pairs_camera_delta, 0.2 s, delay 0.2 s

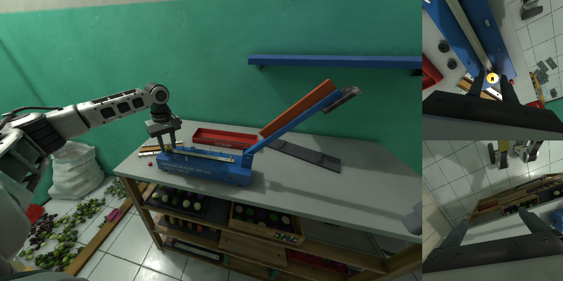R 338 127 175, 0 83 56, -93 -21 31, 110. L -170 25 559, 1 83 56, -80 34 -49, 34. Base. Camera 424, 0 -83 -56

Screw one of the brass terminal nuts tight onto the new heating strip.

R: position x=+0 y=+0 z=+0 rotation rx=+0.0 ry=+0.0 rz=-0.1 | L: position x=+0 y=+0 z=+0 rotation rx=-0.1 ry=-43.9 rz=-29.5 | base forward=+0 left=+0 turn_left=+0.0
